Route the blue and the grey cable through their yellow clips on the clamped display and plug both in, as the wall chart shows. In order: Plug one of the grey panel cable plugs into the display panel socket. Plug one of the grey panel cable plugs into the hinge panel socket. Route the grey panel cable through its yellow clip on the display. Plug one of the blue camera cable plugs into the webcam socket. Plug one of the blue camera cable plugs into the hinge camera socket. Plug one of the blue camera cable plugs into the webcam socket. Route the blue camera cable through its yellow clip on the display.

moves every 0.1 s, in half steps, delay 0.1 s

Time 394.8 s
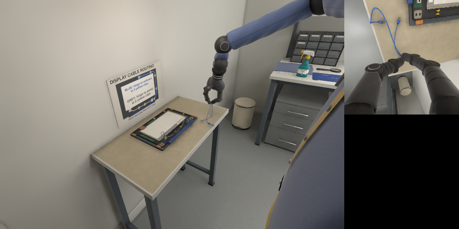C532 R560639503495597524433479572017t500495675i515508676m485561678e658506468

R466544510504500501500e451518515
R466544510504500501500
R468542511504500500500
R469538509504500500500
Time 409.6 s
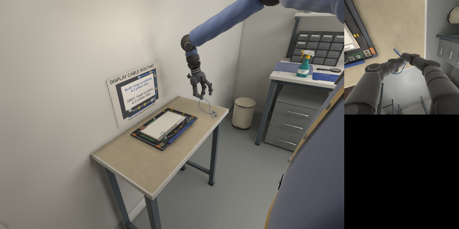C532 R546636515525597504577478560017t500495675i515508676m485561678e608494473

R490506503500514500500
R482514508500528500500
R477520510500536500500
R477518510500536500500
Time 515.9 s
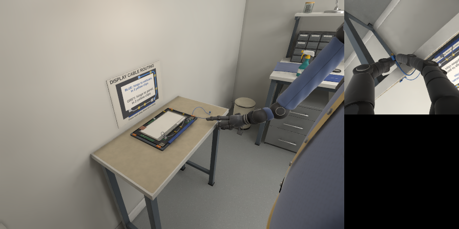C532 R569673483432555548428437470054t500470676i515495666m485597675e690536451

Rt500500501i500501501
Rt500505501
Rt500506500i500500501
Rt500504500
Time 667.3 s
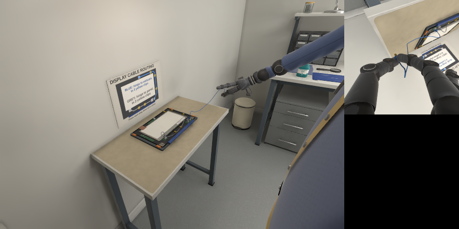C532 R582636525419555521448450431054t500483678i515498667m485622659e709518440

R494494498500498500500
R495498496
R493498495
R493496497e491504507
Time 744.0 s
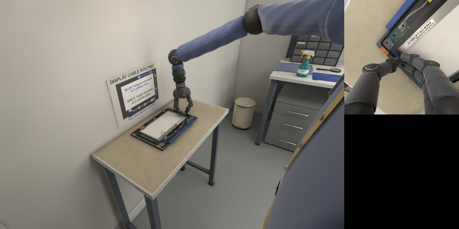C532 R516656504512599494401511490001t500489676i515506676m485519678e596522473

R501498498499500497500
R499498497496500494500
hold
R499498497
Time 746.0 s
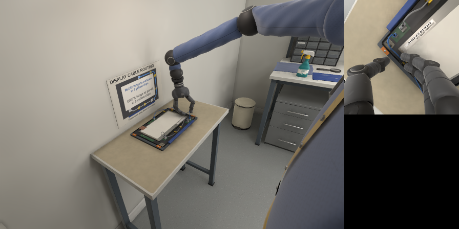C532 R516656504517598490402516490035t500455677i515506676m485518678e590523471

Rt500498500
hold
hold
R501498498490498498500e462494492
R502496501482496495500e434492487
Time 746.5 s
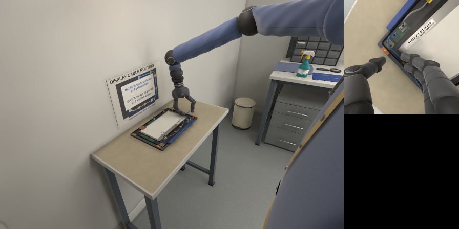C532 R516656504517598489402516489042t500448677i515506676m485518678e590523471

R499494504480494490500
R499496504479492488500e395514466
R499496504481486488500
R499492504485482490500m500502502e387522459
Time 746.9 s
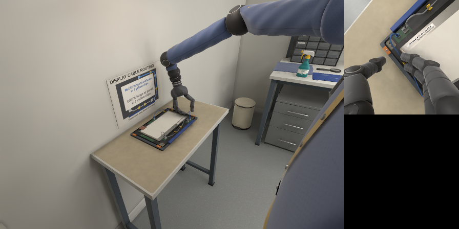C532 R516656505523594476404519482042t500448677i515506676m485517677e575521468

R499494502490480492500m500501501e407524462
R500494500494476493500m500502501
R503498499498476495500
R503496499501476498500
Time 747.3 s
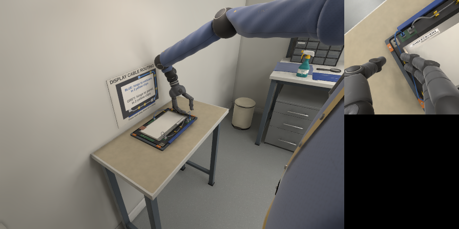C532 R516655506532591473409522466042t500448677i515506676m485518678e560523462

R505498498502476501500m500501500
R505498498504478501500
hold
R501496496502496501500
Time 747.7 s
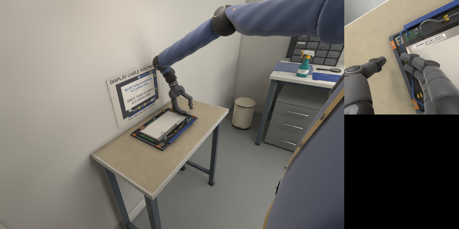C532 R516655506535592480415522452042t500448677i515506676m485518678e559521461

hold
hold
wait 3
R503496497m500500501
Rm500500501
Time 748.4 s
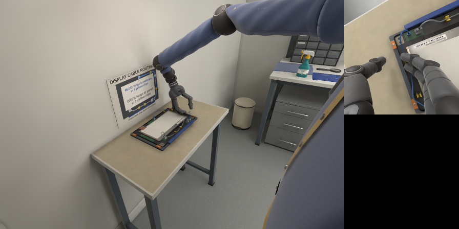C532 R516655506535592480415522452042t500448677i515506676m485519678e560520462

Rm500499500
hold
Rm500500499
R502498494504500501500
R505498493512498507500
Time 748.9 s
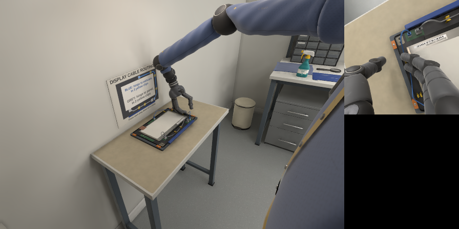C532 R517655506535592480415522452042t500448677i515506676m485518678e560520462

R505498493516496513500
R507500492515498517500m500501501
R505500493515500517500
R505500493514500518500m500501502
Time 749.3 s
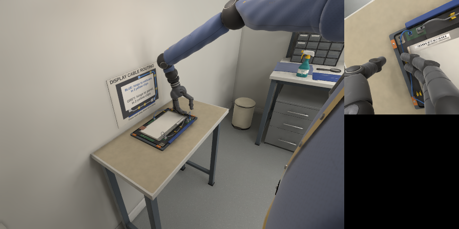C532 R517656506528595490415520452042t500448677i515506676m485518678e572515467

R503502493514498518500e575506523
R505502493514498518500e578514520
R505502493514500518500
R505502493514500518500m500503501
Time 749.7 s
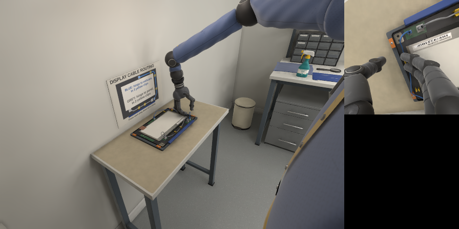C532 R517657505517599500413515453041t500448677i515506676m485517678e589513471

R505504493512500518500m500504500
R504504495512498518500m500505500
R504504495511498515500m500506500
Rm500506501
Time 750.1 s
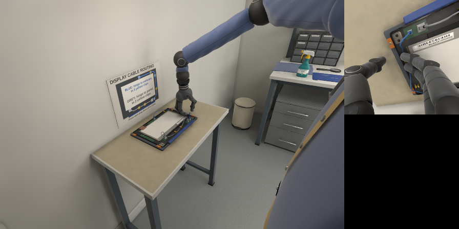C532 R518657505503599511412508454042t500448677i515506675m485519678e605513474

hold
Rm500503502
Rm500500501
Rm500499501
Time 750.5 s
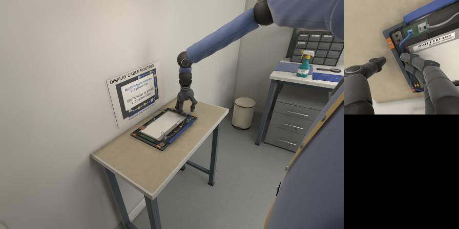C532 R518658505501599513412506454043t500448677i515506675m485520677e606513474

Rm500499501
Rm500498501
R501502498m500498501
R501504498m500498501
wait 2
R503506499m500501500
R503508499
Rm500502499
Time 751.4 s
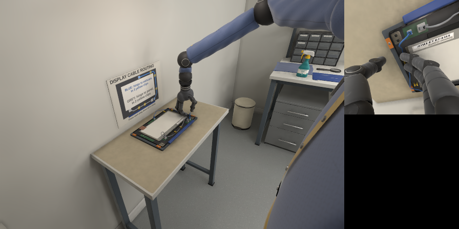C532 R518658505500599513412506453041t500448677i515505675m485518678e606513474

Rm500503500
hold
Rm500504502
Rm500504503
R503500499m500503504
R503496499m500502504
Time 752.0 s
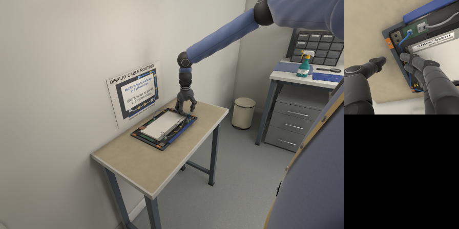C532 R518658505500599512412506454042t500448677i515505675m485519678e606513474

R501494498m500502503
R501492498
R501488498m500502500
R499484497m500501498
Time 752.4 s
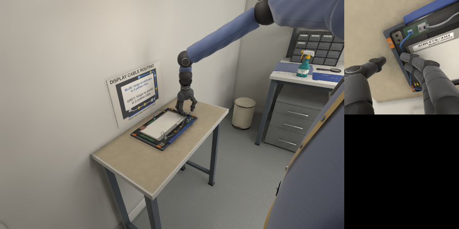C532 R518657505500599513412506454042t500448677i515506675m485520680e607513474

R489478500m500499497
R480476503m500499498
R475476503
R475478503e469492497
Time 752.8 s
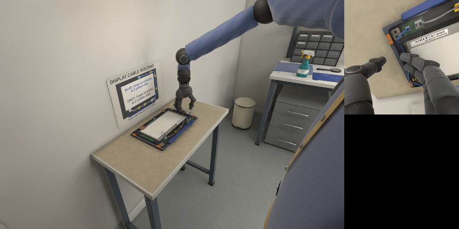C532 R515653506500599513412506454042t500448677i515506675m485519678e606511474

R477478504
R477478504
R485486501
hold
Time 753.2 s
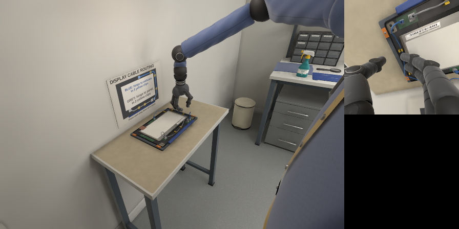C532 R510649507501599513412506454042t500448677i515506675m485519678e601509473

hold
hold
R490490503499488497500
R480486512497476497500
R473484515497470497500
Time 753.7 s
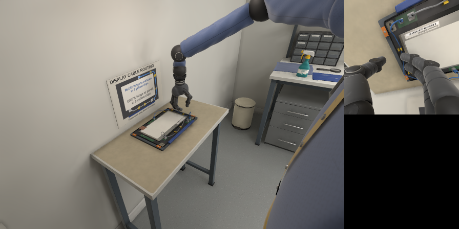C532 R510649508501599512413507451042t500448677i515506675m485519678e599509473

R473486513496470494500
R473484513496470494500
R473484513497470497500
R475484514497470497500
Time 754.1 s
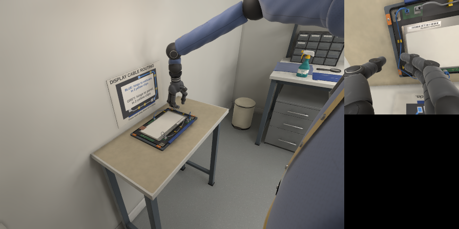C532 R504646511502600509426507433042t500448677i515506675m485519678e592507472

R477486515498470495500
R473484513498470495500
R476486512497472497500e462514492
R484490507497482497500e477522498
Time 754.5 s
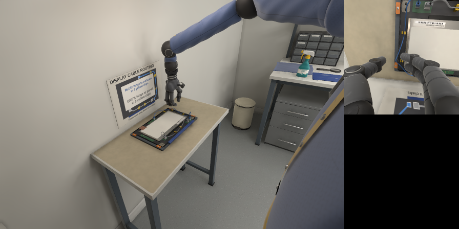C532 R499644515503600507443507418042t500448677i515506675m485519678e584505470

Re488518498
hold
hold
R500494496
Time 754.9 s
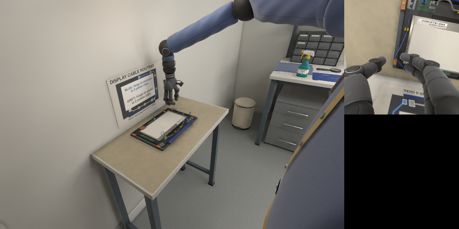C532 R497643516504600506450507414042t500448677i515506675m485519678e582507470

hold
Rt500512500i500513503m500489499
Rt500522500i500513501m500487497
Rt500522500i500521506
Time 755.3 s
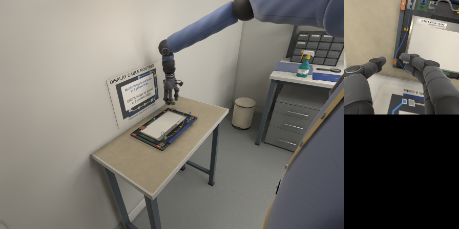C532 R497643516504600506449507414040t500450677i515508676m485517678e582507470

Rt500516499i500522505
Rt500508500i500522505
Rt500504500i500523503
Ri500523501
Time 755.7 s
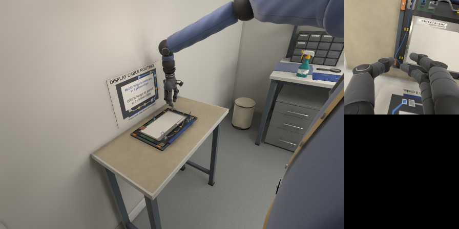C532 R497643516504600506449507414025t500472676i515533682m485506675e582507470

Ri500524500
Ri500524498
Ri500523497
Ri500519497
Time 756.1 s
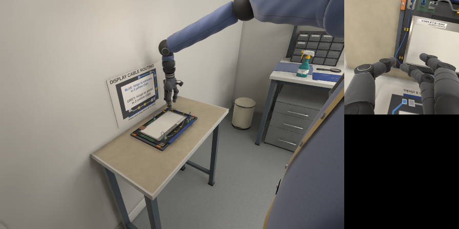C532 R497643516504600506449507414037t500474677i515560683m485506675e582507470

Ri500514498
Ri500510498
Ri500509499
Ri500508498
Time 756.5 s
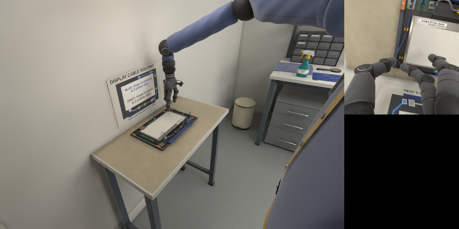C532 R497643516504600506449507414047t500474677i515581680m485506675e582507470

Ri500507498
R499498497i500504499
hold
hold
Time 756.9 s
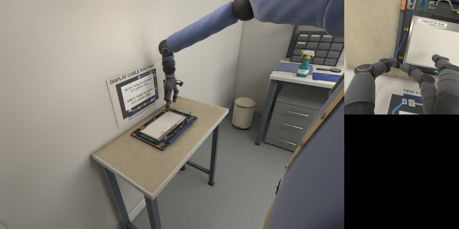C532 R497643516504600506449507414051t500474677i515589678m485506675e582507470

hold
R504502500496490499500
R510508502493480497500
R513514505491476495500e476528495
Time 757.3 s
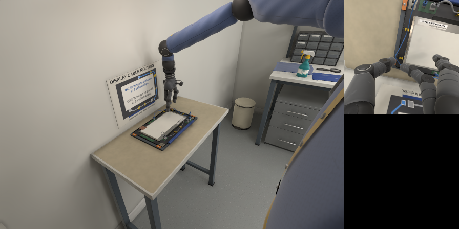C532 R497644516504600504454505412052t500474677i515590678m485506675e581507470

R513514505490476494500e472538495
R512514502490476494500
R511512504490476494500
R512514502490476494500
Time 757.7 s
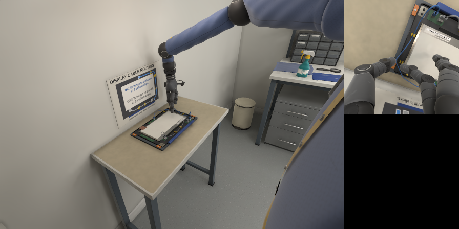C532 R500648517508600497470500405052t500474677i515590678m485506675e578512469

R512512502491476495500
R508506501495484496500
hold
R501496496500500500500
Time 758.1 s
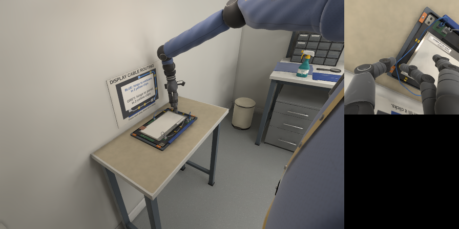C532 R502650518512599493483495402052t500474677i515590678m485506675e572514467

hold
hold
hold
R501508498492502510500
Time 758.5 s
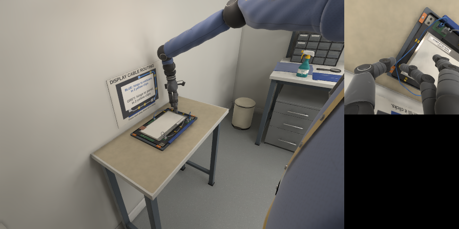C532 R502650518512599493483495402052t500474677i515590678m485506675e572514467

R504516500486504518500
R510520502482504523500
R508516501483504521500
R504514500490502515500
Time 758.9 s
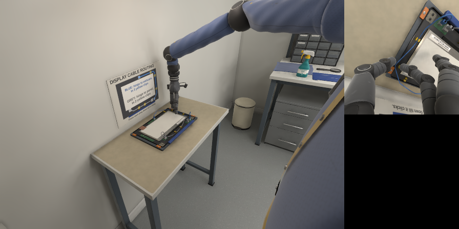C532 R502654519500599483482483403052t500474677i515590678m485506675e578517469

R499510497495500509500
R500506496498500506500
R501508496
R503504497
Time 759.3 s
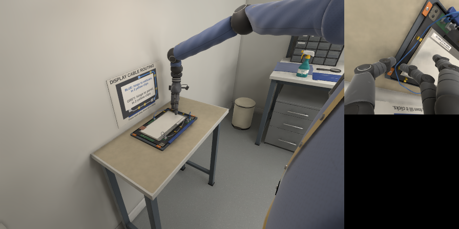C532 R503657519494598479483479404052t500474677i515590678m485506675e582521470

hold
hold
hold
R501498496
hold
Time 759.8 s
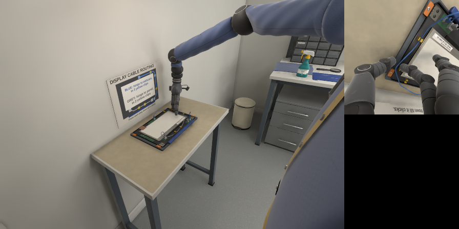C532 R503657519493598479483479404052t500474677i515590678m485506675e583522470

hold
hold
R499498497
R499500497
R501500496
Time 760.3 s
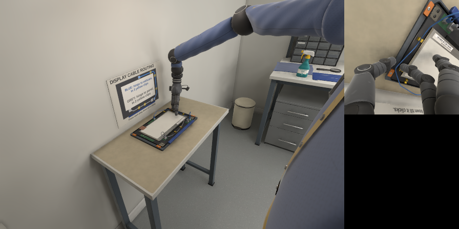C532 R503658519493598479483479404052t500474677i515590678m485506675e582522470

hold
hold
hold
R501498498
R501500498
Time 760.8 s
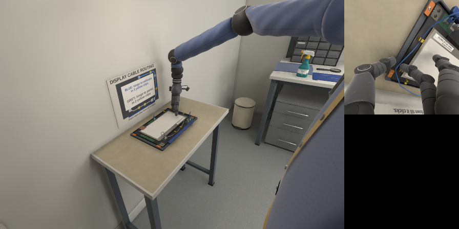C532 R503658519493598480483479404052t500474677i515590678m485506675e583522470

R501500498
hold
hold
hold
Rt500516499
